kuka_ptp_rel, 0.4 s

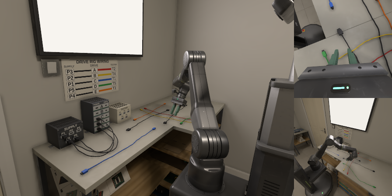R joints 51 47 63 24 88 -129, 418 -392 54, 14 48 -87, 96 -29 0, 29. Torso joints 330. Base. Camera -85 652 459, 56 -79 -25, -81 -59 2

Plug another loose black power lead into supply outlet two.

PTP_REL {A1 -7.70, A2 -0.49, A3 2.03, A4 -4.52, A5 2.78, A6 -11.50}
